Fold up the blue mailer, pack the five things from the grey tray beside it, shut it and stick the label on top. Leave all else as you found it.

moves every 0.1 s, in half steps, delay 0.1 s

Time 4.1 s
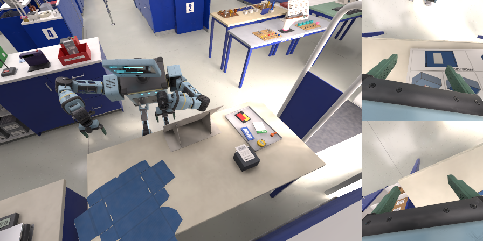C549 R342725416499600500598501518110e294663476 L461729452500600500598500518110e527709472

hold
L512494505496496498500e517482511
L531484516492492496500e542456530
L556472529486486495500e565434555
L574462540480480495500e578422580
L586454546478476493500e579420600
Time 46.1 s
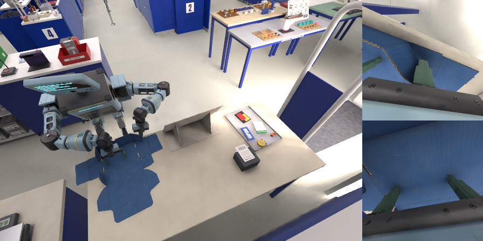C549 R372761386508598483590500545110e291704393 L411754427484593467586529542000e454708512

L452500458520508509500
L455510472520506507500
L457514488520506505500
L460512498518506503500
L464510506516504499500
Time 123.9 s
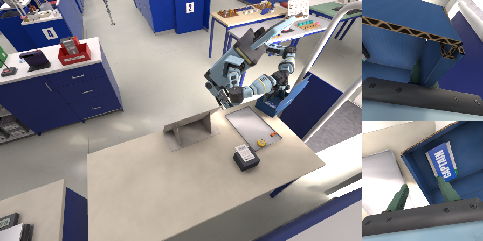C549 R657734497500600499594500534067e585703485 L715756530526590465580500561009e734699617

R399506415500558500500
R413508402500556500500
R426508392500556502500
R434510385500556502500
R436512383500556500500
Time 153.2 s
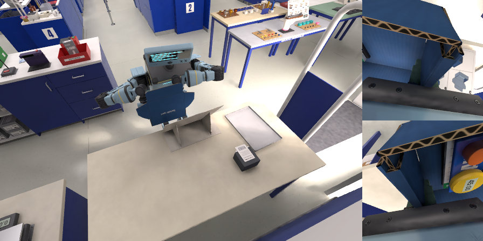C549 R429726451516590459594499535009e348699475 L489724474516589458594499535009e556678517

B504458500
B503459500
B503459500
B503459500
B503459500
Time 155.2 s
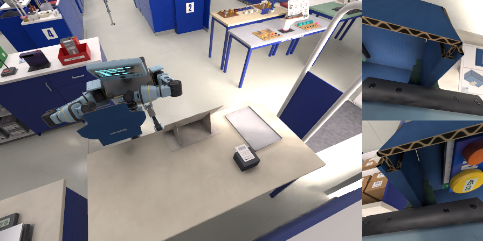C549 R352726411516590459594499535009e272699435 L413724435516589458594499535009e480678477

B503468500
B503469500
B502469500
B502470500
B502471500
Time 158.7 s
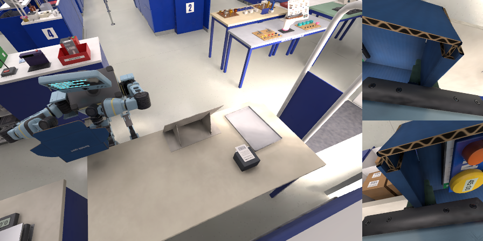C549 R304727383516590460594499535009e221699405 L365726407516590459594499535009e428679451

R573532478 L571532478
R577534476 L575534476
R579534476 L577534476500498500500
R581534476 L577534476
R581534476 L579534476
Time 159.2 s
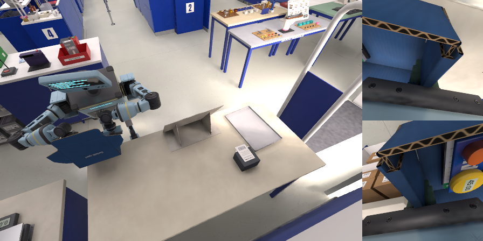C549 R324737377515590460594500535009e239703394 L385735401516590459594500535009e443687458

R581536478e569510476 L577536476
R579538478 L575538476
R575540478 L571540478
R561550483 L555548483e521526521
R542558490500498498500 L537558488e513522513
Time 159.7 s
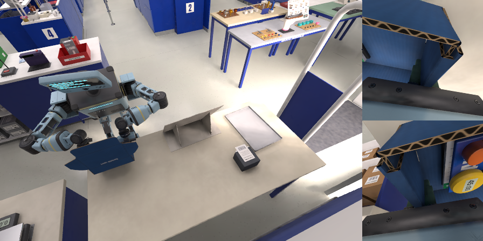C549 R345747371515590459593501536009e259707388 L406746395516590459594500535009e453695468

R522550495 L518550493
R510536499 L504536498
R502522504 L498522502
R502506502
hold
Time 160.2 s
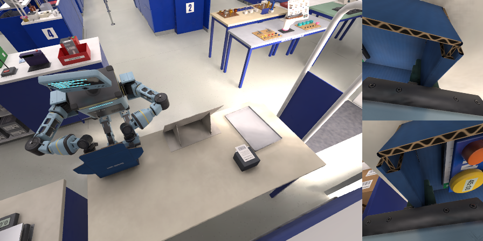C549 R348758369515590460593500536009e264712388 L410757394516590460593500536009e455700470

R502502502498498498521 L498502498498500500521
hold
hold
hold
R500496500500500500504 L498498502500498500504
R496478506502500502500 L498480508504498500500
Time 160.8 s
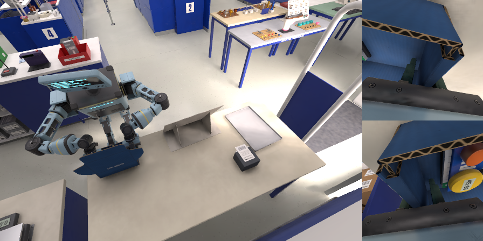C549 R349758370516590459593500537030e264712388 L409757394516590459593500536030e455700470

R493452512506500502500 L497454514506500502500
R487426519510500503500 L497426522508500504500
R479410521512502505500 L502408530512496505500
R461406518518514503500 L518406539516484509500
R441412513522528501500 L537412548519472515500
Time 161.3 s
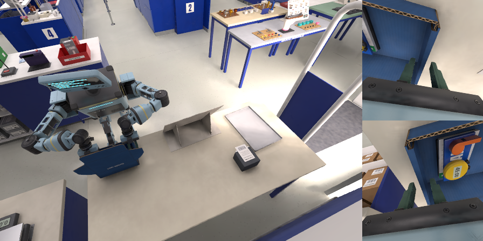C549 R346743373513593465593500536034e263705388 L409742399514593465593500537034e456693472

R424422504526538499500e452448510 L553422551519462517500
R422432496528546497500e443438517 L565430549519454519500e520472545
R435444487528554495500e453450516 L558444533517446523500e514476535
R457454482528558491500e471470512 L545454514513440527500e505486516
R473464475529560486500 L538466500513440527500e502494508
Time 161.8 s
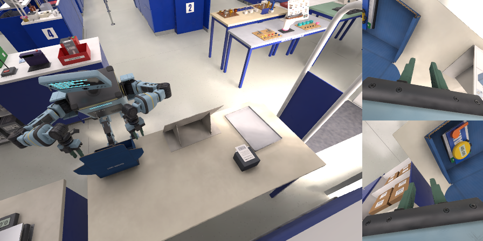C549 R328723374507599485600492499034e251691391 L421721411505598483573508568034e460685482

R480464471527562487500 L536466492511438527500e500492504
R486466471527560487500 L529466486511438527500e498494500
R495466472527560487516 L523468481511440527516e496496496
R504470470527560487500 L517470475512440529500e491492486
R514470469529558484500 L508470468512442531500
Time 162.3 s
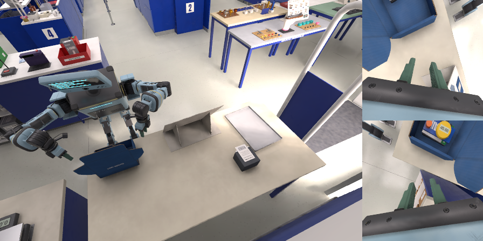C549 R323713367517598505581489442037e249689392 L430712409484598492520511597040e460683483

R529470472535552480500 L498470460514446537500
R541470474539548478500 L488472453514452543500
R545476476537540478500 L482476453512460539500
R543482480529532482500 L480482459512468531500
R526488491517520489500 L487490475507480520500
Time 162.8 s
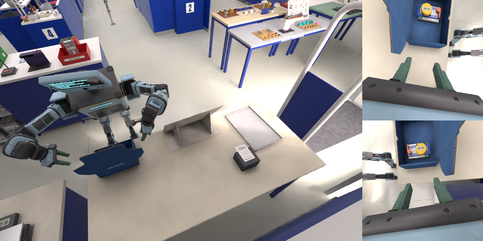C549 R331705359540588524544504410050e255689390 L429704398455588490472496596050e456683475

hold
R500500500
hold
L500500500
hold
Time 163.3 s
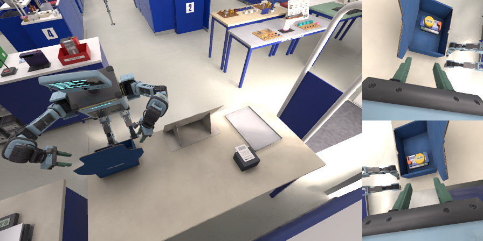C549 R335703358547584526536509407050e257690390 L428702395448584488464491593050e454684473

R503500490500500500494 L501500488500500500494
R513502471 L508502468
R520508455 L513508449
R525512447500502500500 L515512441
R530518452 L507518444
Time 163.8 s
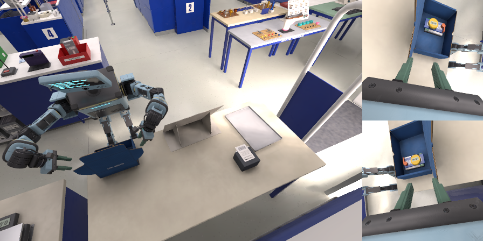C549 R338704351547584527536509407044e263689389 L430703387448584488464491593044e449683467

R533534474 L490534458
R534548494500502500482 L477548473500502498482
R528548507 L475548485
R520534509 L478538491
R510518505 L488518497
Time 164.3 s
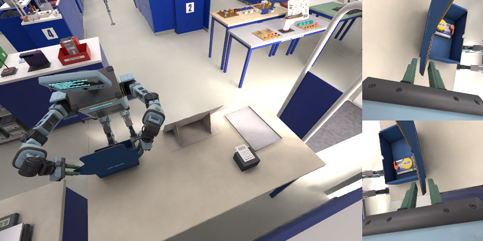C549 R346714347547584526535510407026e273692388 L426713379448585489465491593026e441687457

L496504500
hold
R500498500500500500474 L500500500500500500474
L500500500
R500500500
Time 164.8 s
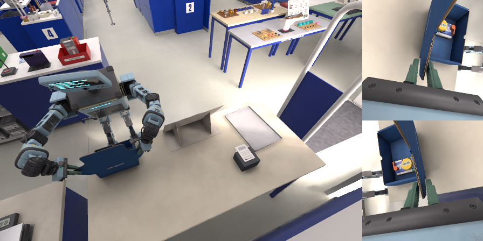C549 R347716347547584526535509407010e272693388 L425715378448585489465491593012e442688458

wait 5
L502500500
hold
hold
R498500504498508502500 L500500502500490500500
R496500508498520502500 L498498506500478498500
R497500514498536504500 L495498512500462498500
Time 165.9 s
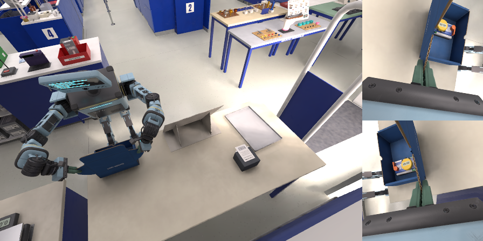C549 R347716348548584525532509406002e271694388 L425715379449585488462491592002e443688459

R497498520498550506500e434492507 L491498518502448496500e555490563
R497498526498560506500 L485498521502438496500e549482564
R501498528498566508500 L481496521502434496500e537474558
R505498528498570508500 L479496517502432496500
R507500526498570508500 L477496513502432494500
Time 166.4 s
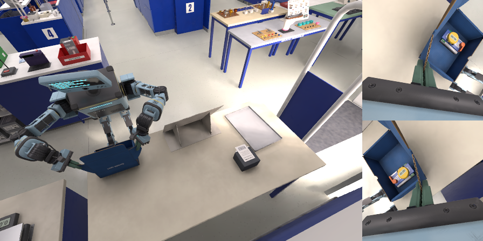C549 R346715353550586499485508401002e255692390 L422714383464587467423492564002e456685474

R511500523498568508500 L475496511502432494500
R513500523501568510500 L472496509502432494500
R517500521501568510500 L472496503502432494500
R519502519500564508500 L474496499500436494500
R519502515498560506500 L476498497498440494500e461458474
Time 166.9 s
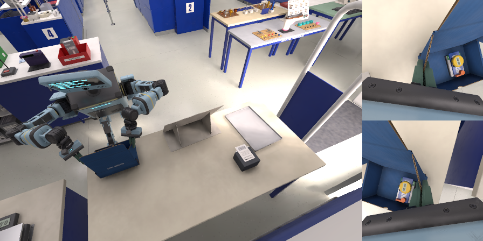C549 R349714360535588468428504431002e257684391 L415714386495589455400496504002e454675477

R519502515496556506500 L476498497496446494500e457460472
R515504515494548502500 L478500501492454494500e465476474
R511506517490538499500 L480502505488462493500e479498477
R505510522484528495500 L481506511480470491500e491502488
R499514526476520491500 L483510519472480491500e504510498
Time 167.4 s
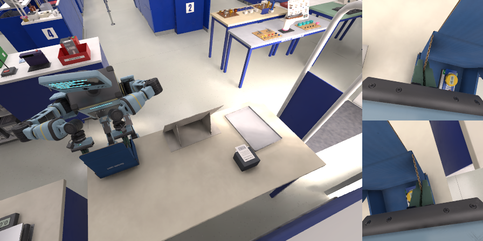C549 R354715364514586450404500473002e270677392 L409714386521587455410500457002e445668470

R494518530471510489500 L483514525467490490500e516522503
R492522532467504490500 L485518529463498488500
R490528531463500488500e496506498 L487522529461502486500
R490532531461498488500e504506498 L487526529459502484500
R489532527461498488500 L487528527459502484500
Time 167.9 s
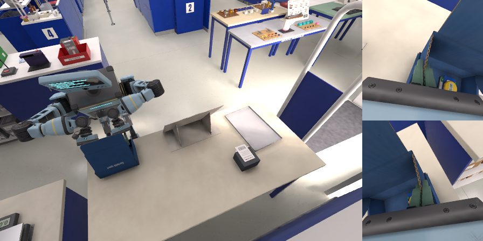C549 R352720372518565426402506482002e269677392 L406719393536566434414495449002e448672471

R489534523463496490500 L489528525461506486500
R491530516466490496500 L493526520467512484500
R491526513470486502500 L497522518475516483500
R488520507476482509500 L501518514485522483500e513512511
R488516503481480513500 L505514512491524480500
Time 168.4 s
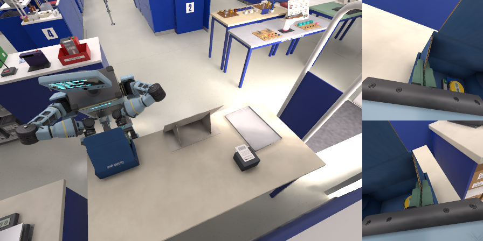C549 R349727377528535411404507472002e271682390 L404727399539536416410495456002e450679469

R492510500489486511500 L502506506495518488500
hold
L498500500
R502502498
R500500500500500500500
hold
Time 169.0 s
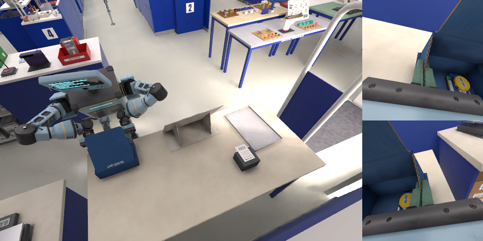C549 R347729378535529411407499463002e268682390 L405728401534530411406503465002e452679471

hold
hold
R500500500
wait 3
R502500498500500500532
hold
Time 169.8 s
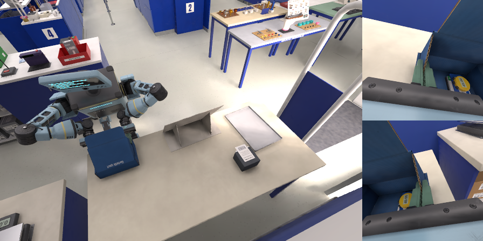C549 R347729378535529411407498463004e268683390 L405728400534530411406503466002e452679472

R500500500
hold
hold
R496494506514500507500
R491484520535502516500
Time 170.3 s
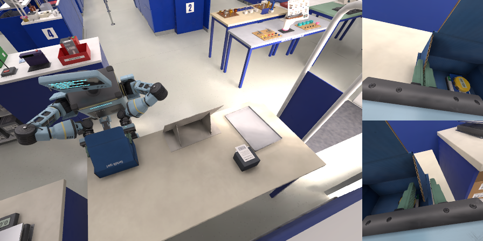C549 R347729378535530411407498463034e268683390 L405728400532530410406503467002e452679472

R479472527551500517500
R469464524563498513500e417486518
R456458508570498504500e397524515
R447456491574496494500
R441454477573498488500
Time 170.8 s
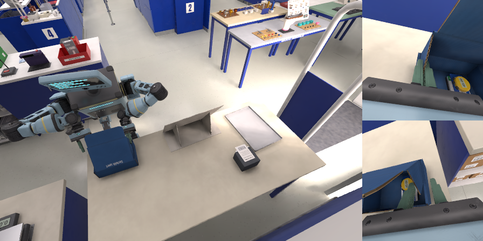C549 R340720384532575442408510462036e251679394 L404728400531530410405501468002e452679472

R430446468571502488500
R432448467569504486500
R523512515486496499507 L482492497496508504500
hold
hold
